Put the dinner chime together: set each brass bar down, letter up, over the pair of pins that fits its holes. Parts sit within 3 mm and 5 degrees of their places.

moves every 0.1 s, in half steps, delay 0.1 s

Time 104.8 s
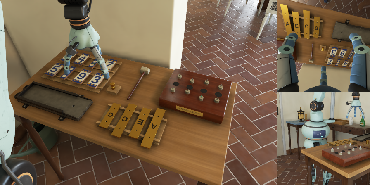C543 R452613402500600499426500567142t500418647i571541647m429541647e444506328

hold
B504497500
B515490500
B527482500
B537476500
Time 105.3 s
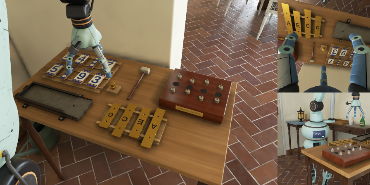C543 R456612402500600500426500567142t500418647i571541647m429541647e447506328

B541473499
B537475499
B528481500
B515491500
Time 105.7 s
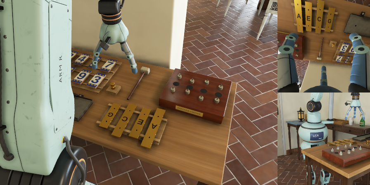C543 R477613408499600499426500567142t500418647i571541647m429541647e466506333

hold
hold
hold
hold
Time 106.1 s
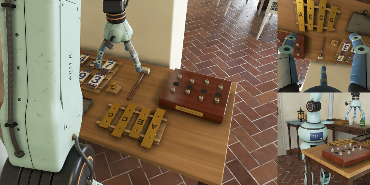C543 R478613408500600499426500567142t500418647i571541647m429541647e470506335

hold
hold
hold
hold
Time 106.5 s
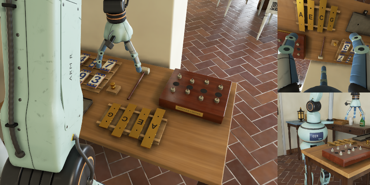C543 R478613408500600499426500567142t500418647i571541647m429541647e470506334

hold
R503504497t500507500i494497500m506497500
R506508492t500512500i490494500m510494500
R513516484500498500500t500511500i490494500m510494500
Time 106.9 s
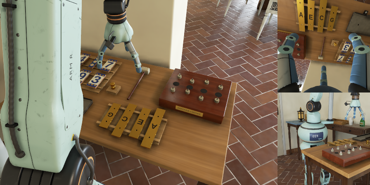C543 R479613408500600499426500567140t500422647i567539647m433539647e470506334

R519524476500496500500t500509499i491495499m509495499
R527534467500492500500t500506500i491495500m509495500
R532540460500488500500t500505500i490495500m510495500
R538548452500486500500t500505500i490494500m510494500
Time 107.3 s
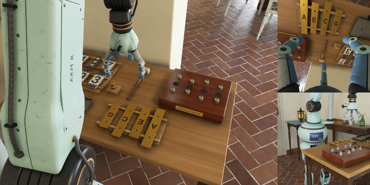C543 R484619402499600499423500564113t500434647i555532647m445532647e472506333

R541552450502484499500t500507500i490494500m510494500
R543554448502482499500t500508500i490494500m510494500
R543556446499482498500t500508500i490494500m510494500
R540556448499482498500t500508500i490494500m510494500
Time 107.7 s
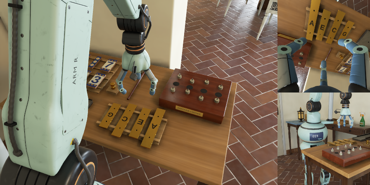C543 R493631391499600500416499554089t500442647i543525647m457525647e475506332

R538558452499482498500t500508500i490494500m510494500
R532560460500482500500t500509500i496497500m504497500
R527566467500484500500t500511500i496498500m504498500
R519562476500488497500t500512500
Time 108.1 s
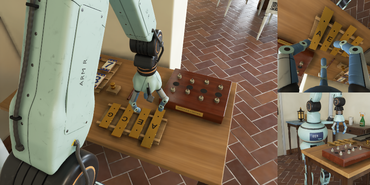C543 R501644381499600500409499542068t500453647i534519647m466519647e481509336

R511556485500492497500t500504499i491495498m509495498
R506548492500496500500t500504500i499499500m501499500
R505542493t500502500
R503530497
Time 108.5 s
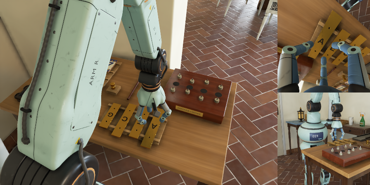C543 R503656378499600500407500537055t500461646i529517646m471517646e487515342

R502522499i502501500m498501500
R500516500
R500512500
R500508500
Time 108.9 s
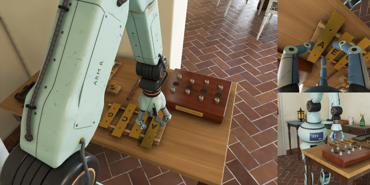C543 R503661378500600500407500537058t500463647i532518647m468518647e489518346

R500504500
R500502500
R500502500
hold
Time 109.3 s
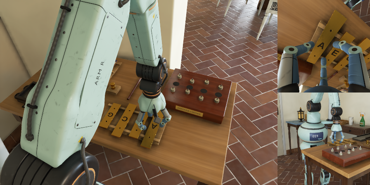C543 R503662378500600500407500537058t500463647i532518647m468518647e489519347

hold
hold
R500502500
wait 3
R500508500
